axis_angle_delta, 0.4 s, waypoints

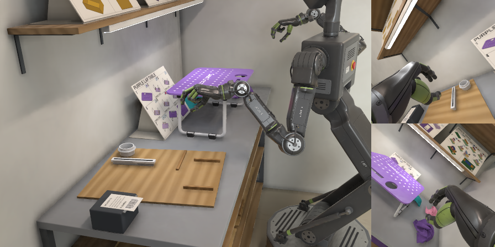R 395 -338 384, 41 23 -88, 77 43 47, 31, tips 15 24 124, 24 69 125, 6 69 125, -10 40 66, -21 39 59. L 418 504 243, 58 40 -71, -58 -41 -71, 35, tips 15 -22 125, 23 -71 125, 6 -72 125, -10 -40 66, -22 -39 59. Base. Camera -446 1697 742, 55 -75 -36, -81 -58 -5

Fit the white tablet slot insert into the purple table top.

right position: -0.1 0.0 0.0; gripper: 3.0; thumb: 0.0 0.0 0.0; index: 0.0 0.0 0.0; middle: 0.0 0.0 0.0; ring: 0.0 0.0 0.0; little: 0.0 0.0 0.0
left position: -0.1 0.0 0.1; thumb: 0.0 0.0 0.0; index: 0.0 0.0 0.0; ring: 0.0 0.0 -0.1; little: 0.0 0.0 0.0
base: -2.4 8.0 -13.4
